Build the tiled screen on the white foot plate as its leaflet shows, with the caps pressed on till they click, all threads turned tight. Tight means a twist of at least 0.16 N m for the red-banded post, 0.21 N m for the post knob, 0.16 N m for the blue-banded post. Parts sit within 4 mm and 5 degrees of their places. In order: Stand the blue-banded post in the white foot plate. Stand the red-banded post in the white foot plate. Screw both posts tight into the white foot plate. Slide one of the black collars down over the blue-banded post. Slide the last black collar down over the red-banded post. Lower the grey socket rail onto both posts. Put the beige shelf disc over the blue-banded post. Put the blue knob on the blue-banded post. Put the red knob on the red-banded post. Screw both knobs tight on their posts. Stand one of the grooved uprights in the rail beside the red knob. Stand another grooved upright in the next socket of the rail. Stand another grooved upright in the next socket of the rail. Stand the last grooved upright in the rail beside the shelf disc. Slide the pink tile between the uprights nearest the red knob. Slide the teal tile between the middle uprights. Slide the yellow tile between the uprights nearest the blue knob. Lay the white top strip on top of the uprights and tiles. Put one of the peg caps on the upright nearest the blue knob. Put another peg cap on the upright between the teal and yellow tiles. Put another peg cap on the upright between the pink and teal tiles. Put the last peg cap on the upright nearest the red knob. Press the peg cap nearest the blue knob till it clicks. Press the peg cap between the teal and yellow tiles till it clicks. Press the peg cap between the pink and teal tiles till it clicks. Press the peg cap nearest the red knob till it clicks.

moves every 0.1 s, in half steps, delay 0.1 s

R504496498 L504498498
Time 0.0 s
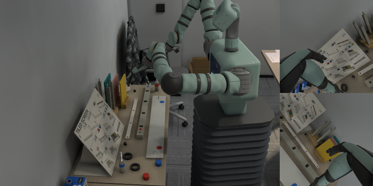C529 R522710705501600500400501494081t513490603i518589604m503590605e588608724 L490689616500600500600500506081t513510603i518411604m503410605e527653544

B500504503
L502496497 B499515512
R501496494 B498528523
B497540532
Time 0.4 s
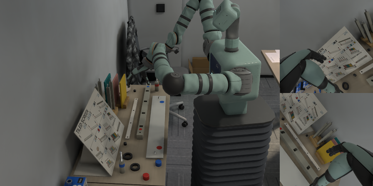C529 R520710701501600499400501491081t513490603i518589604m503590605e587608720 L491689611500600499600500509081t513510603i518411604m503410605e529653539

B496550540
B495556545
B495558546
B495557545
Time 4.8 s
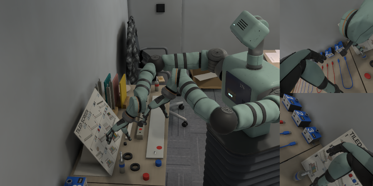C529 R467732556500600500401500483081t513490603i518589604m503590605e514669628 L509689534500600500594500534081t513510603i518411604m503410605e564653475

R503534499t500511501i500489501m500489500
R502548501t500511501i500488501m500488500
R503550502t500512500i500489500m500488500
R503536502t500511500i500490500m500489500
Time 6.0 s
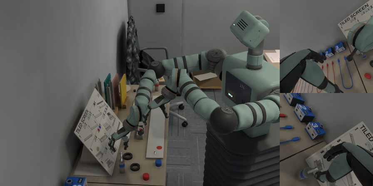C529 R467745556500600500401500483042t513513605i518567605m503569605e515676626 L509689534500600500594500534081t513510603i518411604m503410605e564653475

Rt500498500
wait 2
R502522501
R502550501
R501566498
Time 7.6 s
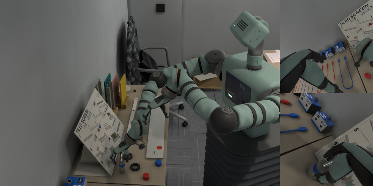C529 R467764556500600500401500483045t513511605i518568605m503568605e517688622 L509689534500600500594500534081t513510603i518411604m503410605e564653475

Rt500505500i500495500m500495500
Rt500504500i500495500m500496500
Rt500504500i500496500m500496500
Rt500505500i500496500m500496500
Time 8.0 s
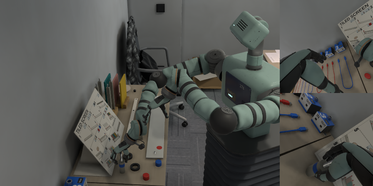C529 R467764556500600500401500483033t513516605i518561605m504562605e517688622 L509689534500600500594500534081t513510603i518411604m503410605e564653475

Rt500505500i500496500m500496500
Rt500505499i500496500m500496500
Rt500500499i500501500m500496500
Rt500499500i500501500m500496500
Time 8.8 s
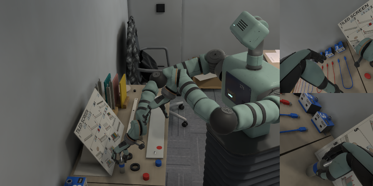C529 R467764556500600500401500483023t513521605i518556605m503557605e517688622 L509689534500600500594500534081t513510603i518411604m503410605e564653475

R504472500t501514496i499491497
R499450502500498500500t501515496i499490497m500495498
R490434513500490500500t501516496i499489497m500494498
R480428528500480500500t502518495i499488497
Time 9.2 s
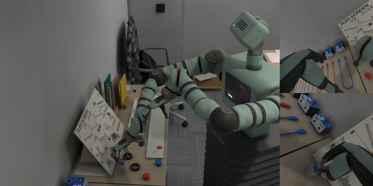C529 R466759556500600500401500483022t513522604i518556605m503557605e516685623 L509689534500600500594500534081t513510603i518411604m503410605e564653475

R469440539500472500500t502520494i499487496m501493498
R462460547500466500500
R468470548500462500500i500486496e502476539
R481476547500462500500e505478541
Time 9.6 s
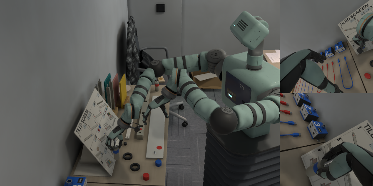C529 R461748562500600500406500467022t513522604i517556605m503557605e515677634 L509689534500600500594500534081t513510603i518411604m503410605e564653475

R494480548500462500500e507486542
R507486546500462500500e510492544
R518488544499462502500e512494545
R528492543500462500500
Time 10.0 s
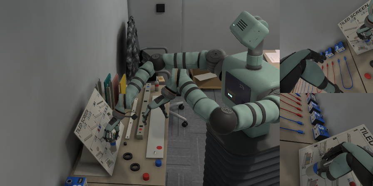C529 R457744574500600500422500438022t513522604i518556605m504557605e517673644 L509689534500600500594500534081t513510603i518411604m503410605e564653475

R535496543500462500500
R539496540500462500500
R540498541501462498500
R543498541501462498500
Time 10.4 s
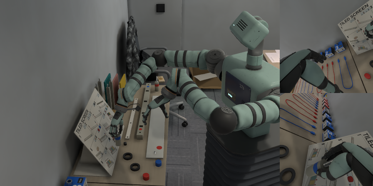C529 R463743584500600499443499418022t513522604i518556605m504557605e521673655 L509689534500600500594500534081t513510603i518411604m503410605e564653475

R550498540500462500500
R559500541502462501500
R568504538503462499500
R578506537501462498500
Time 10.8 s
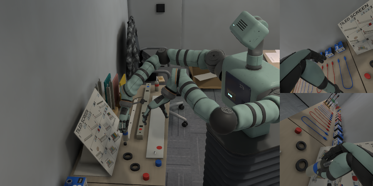C529 R473743594499600499468499405022t513522604i518556605m504557605e527674666 L509689534500600500594500534081t513510603i518411604m503410605e564653475

R588506536501460498500
R598508535501460498500e534492540
R602510532501464498500e534488537
R600512529501468498500e531490531
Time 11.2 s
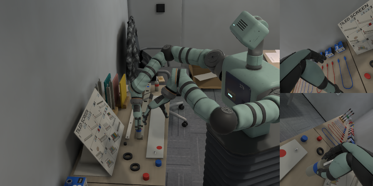C529 R492745602499600500497499400022t513522604i518556605m504557605e535673676 L509689534500600500594500534081t513510603i518411604m503410605e565653475

R582510523501474498500
R559504515501480498500
R534502507
hold
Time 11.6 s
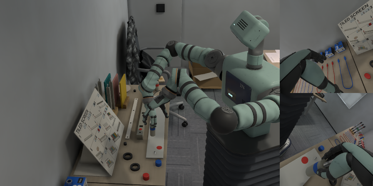C529 R509748607499600499516500401022t513522604i518556605m504557605e541671682 L509689534500600500594500534081t513510603i518411604m503410605e565653475

hold
hold
hold
hold
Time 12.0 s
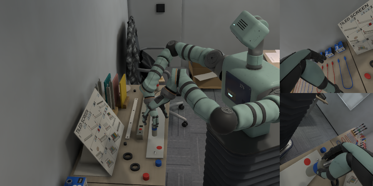C529 R510748608500600500517500401022t513522604i518556605m504557605e542671682 L509689534500600500594500534081t513510603i518411604m503410605e565653475

R506496499
hold
hold
hold
B500498498
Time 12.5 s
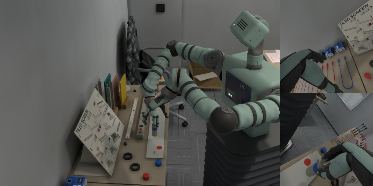C529 R510748608500600500517500401022t513522604i518556605m504557605e542671682 L509689534500600500594500534081t513510603i518411604m503410605e565653475

B500492492
B500484483
B499475473
R499500509t503520493m500493497 B499467465
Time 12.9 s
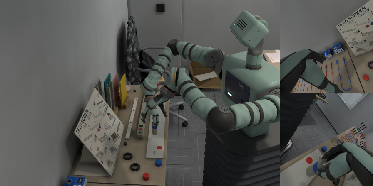C529 R510748613500600500515501401022t513522604i518556605m504557605e544671688 L507689539500600501595500531081t513510603i518411604m503410605e561653480

B498459457
B498453450
B497447444
B497443438
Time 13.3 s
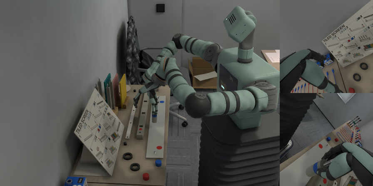C529 R511748644500600500502500400022t514522604i518556605m503556605e555671713 L499689572500600500598500519081t513510603i518411604m503410605e545653505

B496439433
B495436431
B495433429
B496432427
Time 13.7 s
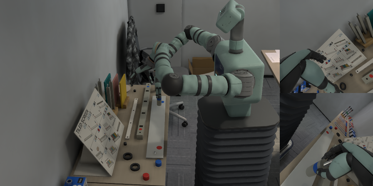C529 R522748691500600500481500402022t514522604i518556605m503556605e578671750 L495689623500600500600500499081t513510603i518411604m503410605e526653548

B496433428
B495434429
B495437432
B496441436
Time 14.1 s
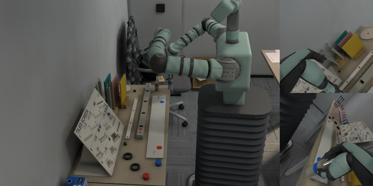C529 R544749740500600500460500408022t514522604i518556605m503556605e612671784 L503689680500600500597500476081t513510603i518411604m503410605e517653599

B497445441
B497450447
B498457454
B499464462
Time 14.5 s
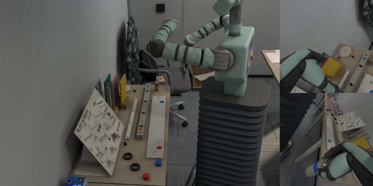C529 R571748775500600500444500417022t514522604i518556605m503556605e646671806 L519689723500600500591500459081t513510603i518411604m503410605e517653641

B499472469
B499480478
Rt501519494i499486495 B500488487
hold
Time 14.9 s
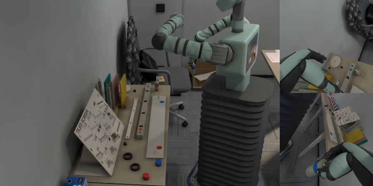C529 R588748792500600500436500423022t514522604i518556605m503556605e665671815 L531689745500600499587500450081t513510603i518411604m503410605e521653663

hold
hold
hold
hold
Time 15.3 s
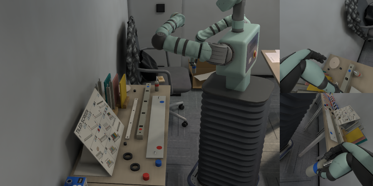C529 R588748792500600500435500424022t513522604i518556605m503556605e666671816 L531689746500600500586500449081t513510603i518411604m503410605e521653666

L500522507500498500500t500499500i500501500m500501500
L491550511500496500500t500494501i500506501m500507500
L482574515500492500500t500489501i500511501m500512500
L478592517502490501500t500485501i500514501m500512500
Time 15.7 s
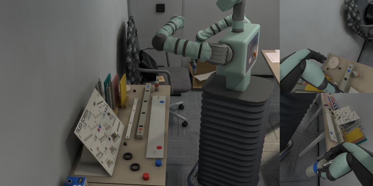C529 R589748793500600500435500424022t513522604i518556605m503556605e666671816 L531693748500600500587500450081t513509604i518412605m503411605e521657667

L477600519502492501500t500487500i500512500m500512500
L478600520502492501500t500498500i500499500m500501500
L480600521502490501500t500487500i500508500m500506500
L480598521502490501500t500497500i500502500m500502500
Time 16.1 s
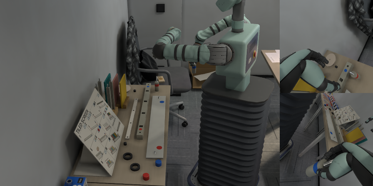C529 R588748792500600500435500424022t513522604i518556605m503556605e666671816 L525717753500600499590499457055t513494605i518427606m503426605e523671671

L477598521502492501500t500497500m500505500
L478594520502492501500t500496500i500502500
L484574514502494501500t501479496i500514498m500508499
L489550510502496501500t500501500i500501500m500502500
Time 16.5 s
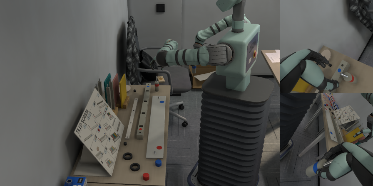C529 R589748793500600500435500424022t513522604i518556605m503556605e666671816 L520739758500600499593500463047t513489605i518430606m504430605e528684676

L493526503i500498500
hold
hold
hold
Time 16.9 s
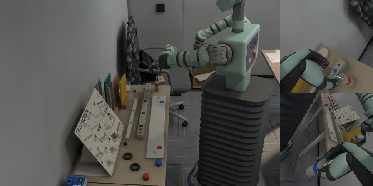C529 R589748792500600500435500424022t513522604i518556605m503556605e666671816 L519747760500600500594500465043t513488605i518432606m504432605e530688678

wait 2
L502494497
hold
L500494496
hold
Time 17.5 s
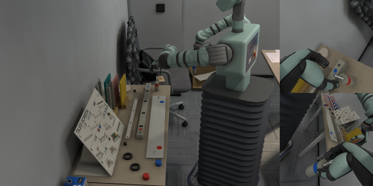C529 R589748792500600500435500424022t513522604i518556605m503556605e666671816 L519746760500600500594500465045t513490605i518432605m504432605e530688678

hold
L500522496
L500548496
L500564496
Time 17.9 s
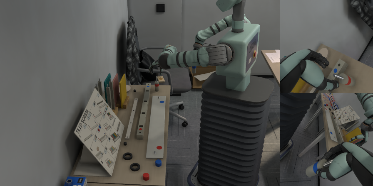C529 R589748792500600500435500424022t513522604i518556605m503556605e666671816 L519748760500600500594500465045t513490605i518432605m504432605e531689678

L502568497
L502556497
L500538496
L500518496
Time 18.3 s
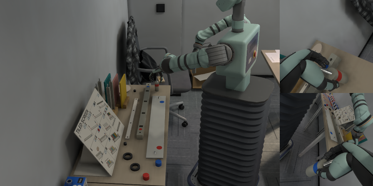C529 R589748792500600500435500424022t513522604i518556605m503556605e666671816 L519761760500600500594500465045t513490605i518432605m504432605e535697679

hold
hold
hold
Lt500495500i500505500m500505500
hold
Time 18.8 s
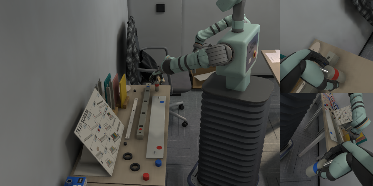C529 R589748792500600500435500424022t513522604i518556605m503556605e666671816 L519765759500600500594500465045t513490605i518432605m504432605e536698679

Lt500495500i500505500m500505500
Lt500495500i500505500m500505500
Lt500495500i500506500m500505500
Lt500495500i500506500m500505500
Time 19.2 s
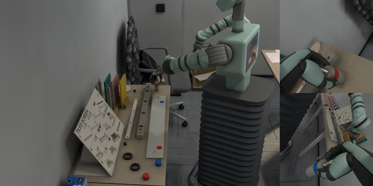C529 R589748792500600500435500424022t513522604i518556605m503556605e666671816 L519765759500600500594500465034t513485605i518438606m504438605e536698679

Lt500495500i500506500m500505500
Lt500495500i500506500m500505500
Lt500499500i500501500m500505500
Lt500494499i500504499m500501500
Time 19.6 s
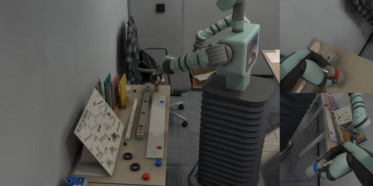C529 R589748792500600500435500424022t513522604i518556605m503556605e666671816 L519765759500600500594500465025t513480605i518443606m504443606e536698679

Lt501486496i500509497m500503498
Lt502479493i499514495m500505497
L501486498t502478493i499515495m500507497
L501464498t502478493e490480501
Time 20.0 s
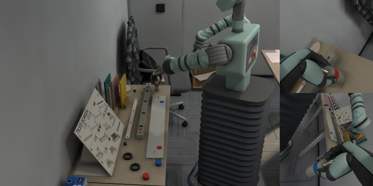C529 R589748792500600500435500424022t513522604i518556605m503556605e666671816 L519765759500600500594500465023t513479605i518444606m503444605e536698679

L502440497e482468498
L502418497e479462496
L499406497e479458496
L501402498500498500500e482454498
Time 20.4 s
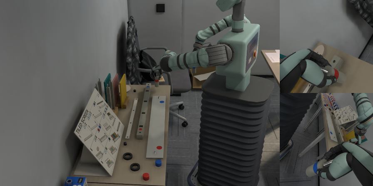C529 R589748793500600500435500424022t513522604i518556605m503556605e666671816 L519754760500600500594500465022t513479605i518444605m503444605e532692678

L502414497e486458501
L501434498
L501456498
hold
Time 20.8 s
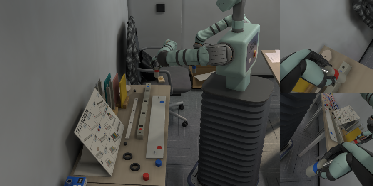C529 R589748792500600500435500424022t513522604i518556605m503556605e666671816 L519736760500600500594500465022t513479605i518444605m503444605e528683677

hold
hold
hold
B500501501
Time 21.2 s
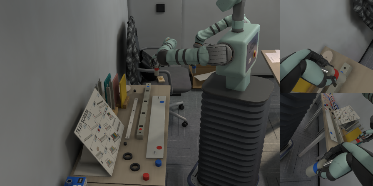C529 R589748792500600500435500424022t513522604i518556605m503556605e666671816 L519734760500600500594500465022t513479605i518444605m503444605e528682677

B502506508
B505515522
L495496492 B508526538
B510535551
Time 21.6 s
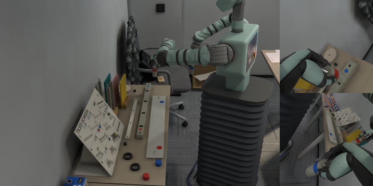C529 R581749788499600500439499421022t513522604i518556605m503556605e659671814 L513734752499600499595501470022t513479605i518444605m503444605e526682672

B512542560
B513546566
B513547567
B512545565
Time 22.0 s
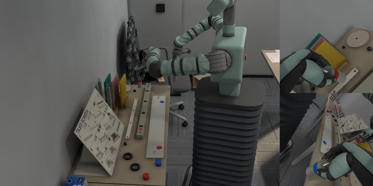C529 R547748761500600500455500411022t513522604i518556605m503556605e623671804 L487735712500600500599500489022t513479605i518444605m503444605e517682639

B511541559
B510534549
B508525536
B505514522
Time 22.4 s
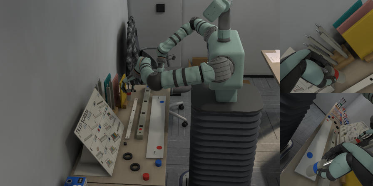C529 R524748733500600500471500404022t513522604i518556605m503556605e589671787 L472734675500600500600500505022t513479605i518444605m503444605e514682607

hold
hold
hold
hold
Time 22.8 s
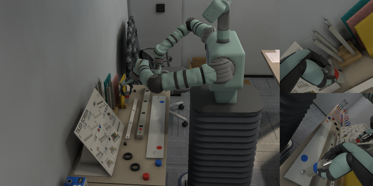C529 R521748729500600500473500404022t513522604i518556605m503556605e582671783 L471734670500600500600500508022t513479605i518444605m503444605e514682600

hold
R497494489
hold
hold
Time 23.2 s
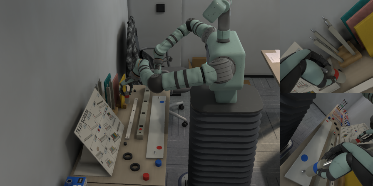C529 R520748729500600500473500404022t513522604i518556605m503556605e581671783 L471734670500600500600500508022t513479605i518444605m503444605e514682599

hold
R503478499500492500500i498486495 L514498478500496500500
R503460495500484500500 L522504450500492500500
R502452492500476500500 L531508427500490500500
